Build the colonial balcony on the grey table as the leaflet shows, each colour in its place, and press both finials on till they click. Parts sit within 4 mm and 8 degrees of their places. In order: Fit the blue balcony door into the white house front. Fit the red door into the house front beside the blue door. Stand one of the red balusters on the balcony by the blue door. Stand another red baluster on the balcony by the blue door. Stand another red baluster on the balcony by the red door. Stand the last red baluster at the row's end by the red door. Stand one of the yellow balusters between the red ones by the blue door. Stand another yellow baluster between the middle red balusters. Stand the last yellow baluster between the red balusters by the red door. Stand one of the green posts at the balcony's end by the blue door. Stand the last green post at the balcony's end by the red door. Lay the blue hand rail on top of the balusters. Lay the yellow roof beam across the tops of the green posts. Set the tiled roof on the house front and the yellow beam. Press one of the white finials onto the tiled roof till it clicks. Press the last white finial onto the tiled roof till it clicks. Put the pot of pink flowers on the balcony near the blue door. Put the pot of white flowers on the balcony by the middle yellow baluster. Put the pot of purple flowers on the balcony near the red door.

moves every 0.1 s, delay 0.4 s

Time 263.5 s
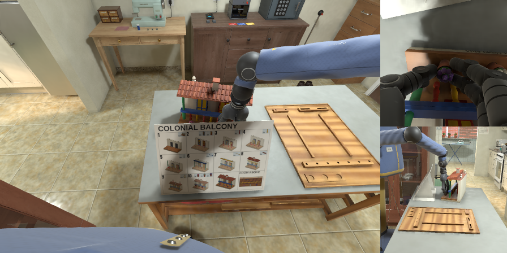C549 R547661383501599514402499519019t500479676i515519678m485520678e634534325

Rt500501500i500499500m500499500
Rt500498500i500502500m500502500
Rt500497500i500503500m500503500
Rt500496500i500504500m500504500
hold
Rt500498500i500504500m500503500
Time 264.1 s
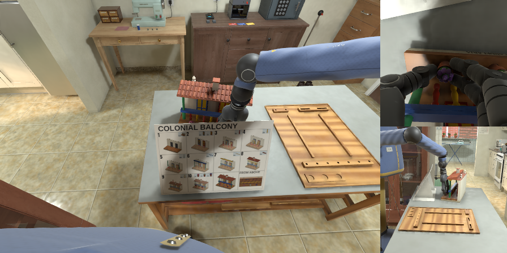C549 R547662383501599514402499519021t500478676i515520678m485521678e634534325

Rt500498500
R499496499
R499490499m500501500
R499484500i500501500
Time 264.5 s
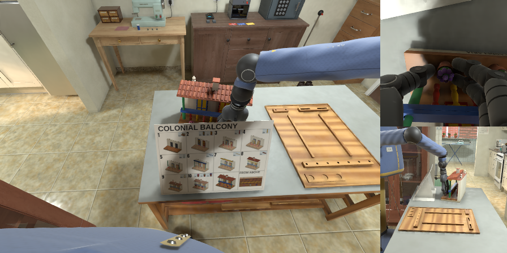C549 R547662383501599514402499519028t500474676i515524678m485525678e634534325

R499481500
R499485500e498489499
R499492500e498494500
hold
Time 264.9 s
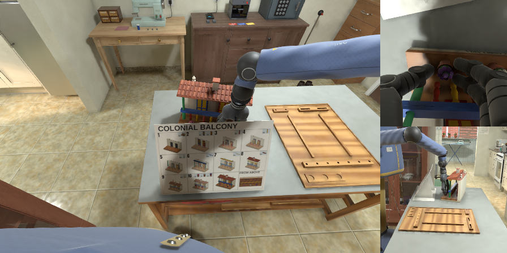C549 R547659383501599514402499519031t500472676i515526678m485526678e634532325

R499499499
hold
R494495499t500491500i500509500m500509500
R485489498t500486500i500514500m500514500
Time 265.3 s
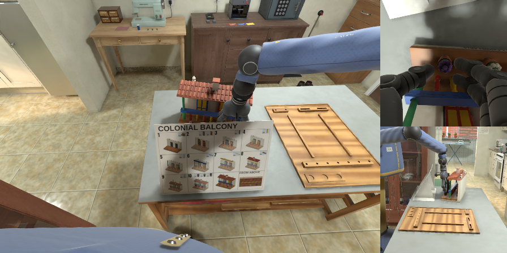C549 R547655383502599514402499519032t500472676i515527678m485526678e634529324

R474481496
R463474494
R460467492
R461461490e474474509
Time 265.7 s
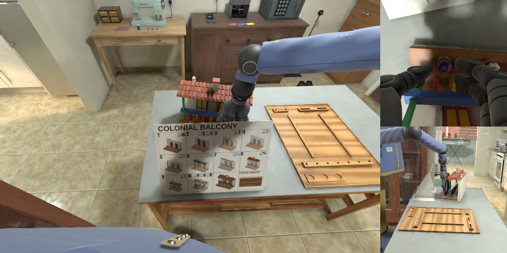C549 R545653383501599514402499519047t500465676i515534678m485534678e632528325

R474458489e480463501
R492457488e492452489
R515461487499500500500e511461479
R535467488e529477472
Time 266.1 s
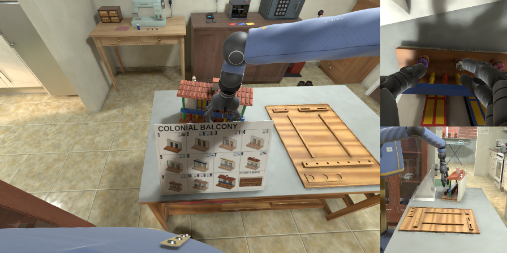C549 R530640380502599514402499519059t500458676i515540678m485540678e623520329

R547476490e541488467
R552481492e542491465
R553484493e539491464
R552485493e532479461
